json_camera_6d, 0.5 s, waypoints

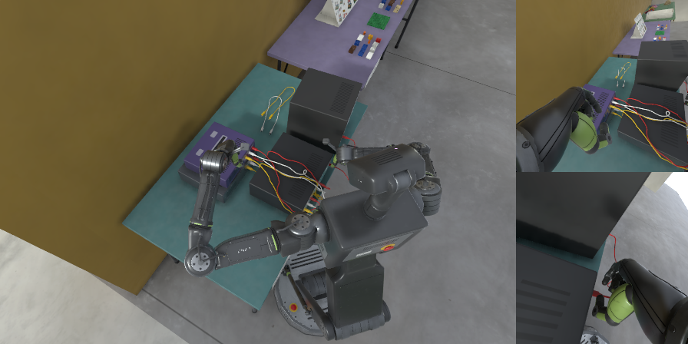R 383 -41 1546, -22 52 82, 64 -56 53, 11, tips 17 29 106, 17 66 108, 6 44 73, -10 40 64, -22 39 56. L -67 -52 1162, 41 37 83, 26 83 -50, 11, tips 18 -29 106, 17 -65 107, 6 -43 74, -10 -40 66, -21 -39 60. Base. Camera 1391, 0 -51 -86
{"right": {"position": [0.383, -0.041, 1.546], "rotation": [-0.735, -0.645, 0.210, 0.640, -0.557, 0.530], "gripper": 0.011, "thumb": [0.017, 0.029, 0.106], "index": [0.017, 0.066, 0.108], "middle": [0.006, 0.044, 0.073], "ring": [-0.010, 0.040, 0.064], "little": [-0.022, 0.039, 0.056]}, "left": {"position": [-0.067, -0.052, 1.162], "rotation": [0.875, -0.417, -0.245, 0.255, 0.829, -0.497], "gripper": 0.011, "thumb": [0.018, -0.029, 0.106], "index": [0.017, -0.065, 0.107], "middle": [0.006, -0.043, 0.074], "ring": [-0.010, -0.040, 0.066], "little": [-0.021, -0.039, 0.060]}, "base": [0.000, 0.000, 0.000]}

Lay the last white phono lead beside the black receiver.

{"right": {"position": [0.417, -0.139, 1.390], "rotation": [-0.849, -0.512, 0.131, 0.487, -0.663, 0.569], "gripper": 0.011, "thumb": [0.018, 0.029, 0.106], "index": [0.017, 0.065, 0.108], "middle": [0.006, 0.044, 0.075], "ring": [-0.010, 0.040, 0.066], "little": [-0.022, 0.039, 0.059]}, "left": {"position": [-0.068, -0.052, 1.162], "rotation": [0.876, -0.416, -0.244, 0.256, 0.830, -0.496], "gripper": 0.011, "thumb": [0.018, -0.029, 0.106], "index": [0.018, -0.065, 0.107], "middle": [0.006, -0.044, 0.074], "ring": [-0.010, -0.040, 0.065], "little": [-0.021, -0.039, 0.060]}, "base": [0.000, 0.000, 0.000]}
